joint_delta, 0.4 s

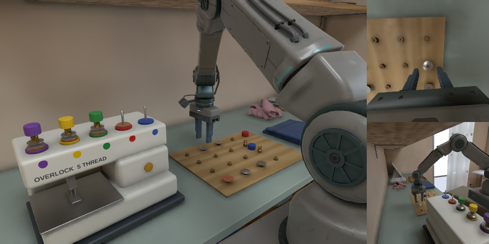R joints 6 51 -19 87 21 46 51, 613 -186 60, 0 1 -100, 100 8 0, 43. Torso joints 537. Base. Camera -44 329 418, 79 -51 -34, -55 -83 -2

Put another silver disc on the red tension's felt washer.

R501505502502502493499500 B500500500
